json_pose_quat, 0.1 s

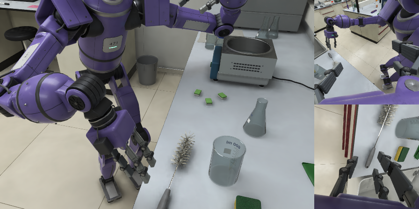R 696 -196 965, 30 32 -90, 66 61 44, 50. L 326 214 1249, -3 -87 -49, -99 -2 10, 128. Camera 1119 -385 1501, -70 41 -58, 51 86 0
{"right": {"position": [0.696, -0.196, 0.965], "rotation": [0.078, 0.385, 0.895, 0.213], "gripper": 0.050}, "left": {"position": [0.326, 0.214, 1.249], "rotation": [0.383, 0.634, -0.586, 0.330], "gripper": 0.128}}

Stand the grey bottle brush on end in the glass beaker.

{"right": {"position": [0.719, -0.182, 0.965], "rotation": [0.081, 0.413, 0.881, 0.216]}, "left": {"position": [0.327, 0.215, 1.249]}}
